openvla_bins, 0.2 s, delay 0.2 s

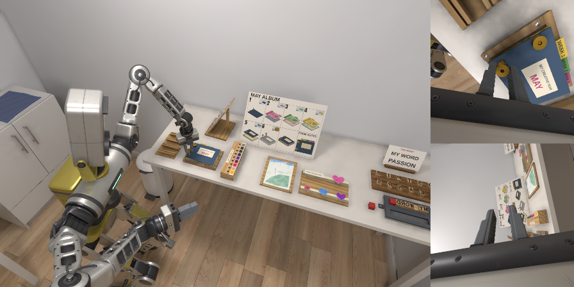R -78 240 964, 86 -31 39, 2 80 60, 23. L -143 34 1398, 1 71 70, 91 -29 28, 20. Base. Camera 1079, -2 -71 -70

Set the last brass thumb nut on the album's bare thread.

128 128 128 128 128 128 53 128 131 132 128 128 128 0 128 128 128
